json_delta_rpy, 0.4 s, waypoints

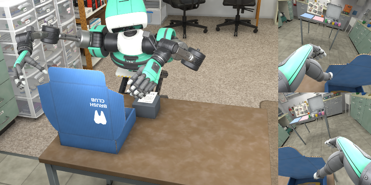R 781 -210 334, 25 73 -63, 94 -33 -1, 96, tips 15 -13 123, 21 106 124, 4 106 126, -13 107 121, -28 104 102. L 781 212 336, 26 -72 -65, -94 -34 0, 60, tips 15 -10 125, 21 -84 125, 4 -84 125, -12 -85 121, -27 -87 109. Base. Camera 1814 587 926, -83 -27 -49, -29 96 -5

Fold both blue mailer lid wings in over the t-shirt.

{"right": {"position": {"x": 1.3, "y": 2.5, "z": -2.0}, "grip": 0.98, "thumb": {"thumb_x": 0.0, "thumb_y": 11.0, "thumb_z": 2.0}, "index": {"index_x": 0.0, "index_y": -5.0, "index_z": 2.0}, "middle": {"middle_x": 0.0, "middle_y": -6.0, "middle_z": 0.0}, "ring": {"ring_x": 0.0, "ring_y": -6.0, "ring_z": 0.0}, "little": {"little_x": 0.0, "little_y": -4.0, "little_z": 2.0}}, "left": {"position": {"x": 0.6, "y": -1.9, "z": -2.0}, "rotation": {"roll": 0.0, "pitch": 0.1, "yaw": 0.3}, "grip": 0.56, "thumb": {"thumb_x": 0.0, "thumb_y": -5.0, "thumb_z": 0.0}, "index": {"index_x": 0.0, "index_y": 5.0, "index_z": 0.0}, "middle": {"middle_x": 0.0, "middle_y": 6.0, "middle_z": 0.0}, "ring": {"ring_x": 0.0, "ring_y": 6.0, "ring_z": 0.0}, "little": {"little_x": 0.0, "little_y": 5.0, "little_z": 0.0}}, "base": {"forward": 0.0, "left": -0.4, "turn_left": 0.0}}
